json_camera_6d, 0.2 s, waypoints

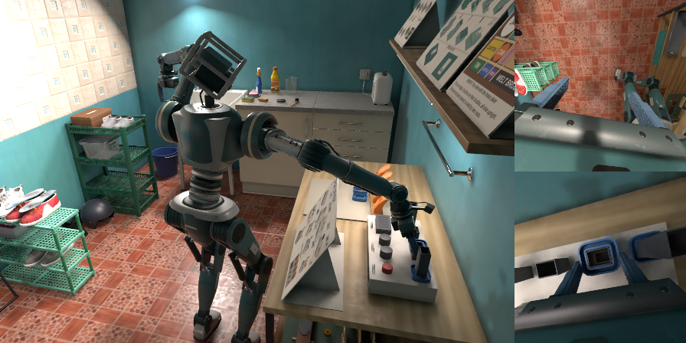R 534 246 1218, 43 86 28, -25 42 -87, 66. L -455 -371 1883, 2 90 43, 87 19 -46, 110. Base. Camera 870, -3 -90 -43
{"right": {"position": [0.534, 0.246, 1.218], "rotation": [0.866, -0.305, -0.397, -0.253, 0.416, -0.873], "gripper": 0.066}, "left": {"position": [-0.455, -0.371, 1.883], "rotation": [0.494, -0.382, 0.781, 0.869, 0.193, -0.456], "gripper": 0.110}, "base": [0.000, 0.000, 0.000]}

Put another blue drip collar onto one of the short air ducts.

{"right": {"position": [0.535, 0.272, 1.230], "rotation": [0.868, -0.309, -0.389, -0.244, 0.417, -0.876], "gripper": 0.056}, "left": {"position": [-0.455, -0.370, 1.884], "rotation": [0.494, -0.382, 0.781, 0.869, 0.193, -0.456], "gripper": 0.110}, "base": [0.001, 0.000, 0.000]}
